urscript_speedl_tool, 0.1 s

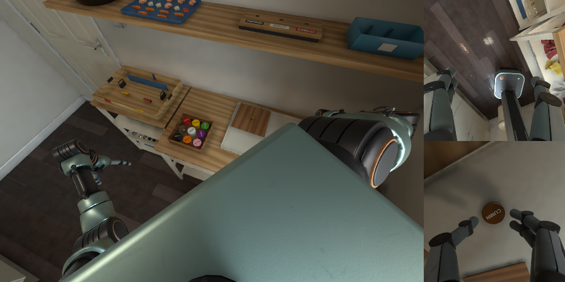R 538 768 418, 0 100 0, -67 -1 -75, 54, tips 0 -37 146, 12 35 146, -12 35 147. L -479 678 197, 0 100 0, 82 0 58, 126, tips 0 75 145, 12 -74 147, -12 -74 147. Base. Camera 1684, 0 88 48, 100 0 0

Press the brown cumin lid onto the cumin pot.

speedl(in_tool([-0.006, -0.013, 0.074, 0.00, 0.00, 0.00]), a=5) # right
rq_move(135) # right
set_thumb([0.000, -0.030, -0.001]) # right
set_index([0.000, 0.037, 0.010]) # right
set_middle([0.000, 0.041, -0.001]) # right
speedl(in_tool([0.000, 0.000, 0.000, 0.00, 0.00, 0.00]), a=5) # left
rq_move(0) # left
set_thumb([0.000, 0.000, 0.000]) # left
set_index([0.000, 0.000, 0.000]) # left
set_middle([0.000, 0.000, 0.000]) # left
set_base([0.000, 0.000, 0.00])
